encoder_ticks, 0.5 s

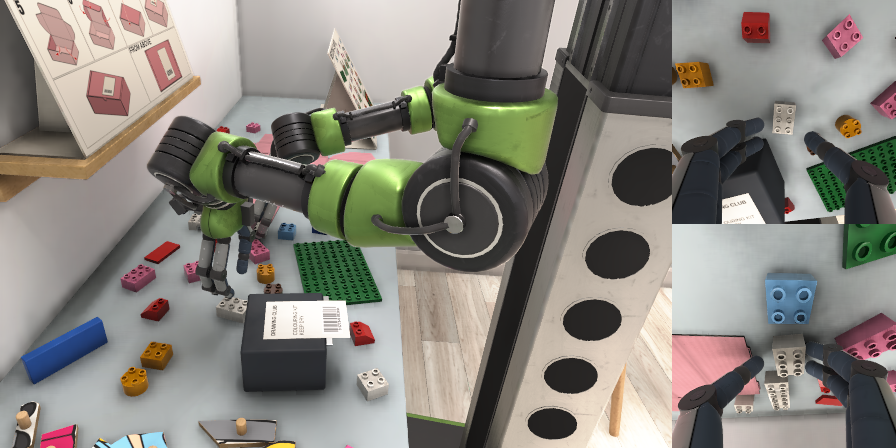R joints -17 -17 93 -47 -67 -60, 414 -202 773, 38 7 -92, -19 98 0, 44, tips 0 -31 145, 12 30 147, -12 30 147. L joints -19 -10 99 40 -81 98, 365 47 825, 0 0 -100, -14 -99 0, 44, tips 0 31 146, 12 -30 147, -12 -30 147. Torso joints 729. Base. Camera 103 622 1281, 15 -85 -50, -98 -20 3
1852,1851,3105,1513,1285,1370,44,0,-31,145,12,30,147,-12,30,147,1828,1931,3173,2498,1121,3162,44,0,31,146,12,-30,147,-12,-30,147,729,0,0,2048

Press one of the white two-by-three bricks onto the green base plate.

1872,1984,3035,1595,1072,1129,44,0,-30,145,12,29,147,-12,30,147,1827,1930,3174,2498,1121,3163,44,0,31,146,12,-30,147,-12,-30,147,729,0,0,2048
